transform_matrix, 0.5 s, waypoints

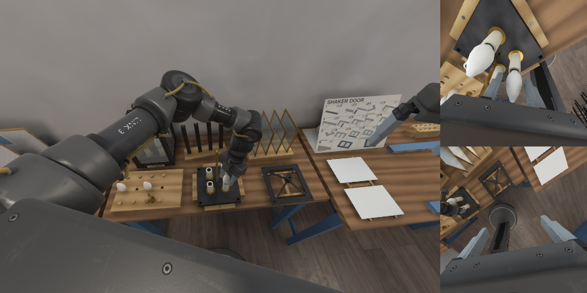R 428 -308 506, 0 0 -100, 0 -100 0, 110. L 445 72 130, -28 18 -94, -55 -83 1, 45. Base. Head 14 52. Camera 124 19 773, 60 15 -79, 25 -97 0
right matrix: 1.000 -0.001 -0.001 0.428 -0.001 -1.000 0.000 -0.308 -0.001 0.000 -1.000 0.506; gripper: 0.110
left matrix: 0.783 -0.554 -0.283 0.445 -0.525 -0.832 0.177 0.072 -0.334 0.010 -0.943 0.130; gripper: 0.045
base: 0.000 0.000 0.000
head: 0.249 0.907

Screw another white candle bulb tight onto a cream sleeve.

right matrix: 1.000 -0.001 0.000 0.428 -0.001 -1.000 0.000 -0.309 0.000 0.000 -1.000 0.506
left matrix: 0.798 -0.529 -0.289 0.445 -0.501 -0.849 0.169 0.071 -0.334 0.010 -0.942 0.130; gripper: 0.026
